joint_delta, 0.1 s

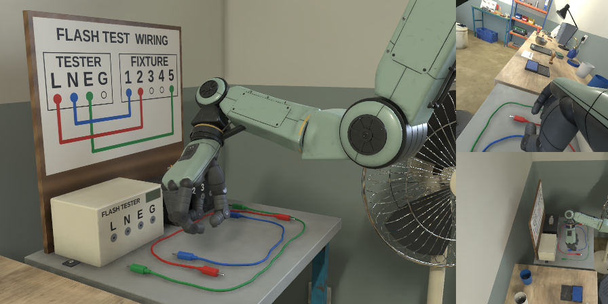R joints -27 17 84 40 -113 -75, 389 288 944, -24 -14 -96, -50 87 -1, 9, tips 22 36 128, 24 76 130, 8 53 90, -13 48 80. Torso joints 797. Base. Camera -323 498 1234, 93 -32 -20, -33 -94 0

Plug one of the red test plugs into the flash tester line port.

R479506468493499468499t500501500i500500500m500501500r500501500
